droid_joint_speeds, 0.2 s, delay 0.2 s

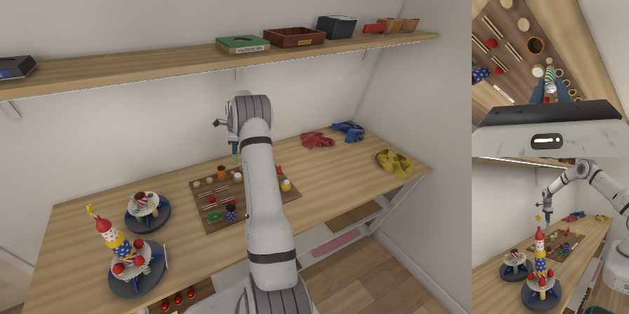R joints 17 51 70 0 59 -76, 700 -202 958, 0 0 -100, 85 -52 0, 23. Torso joints 547. Camera 0 115 1586, 68 -31 -66, -42 -91 0

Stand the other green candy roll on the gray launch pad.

[-0.35, -0.21, 0.29, -0.02, -0.08, -0.31, 0.84, 0.000]
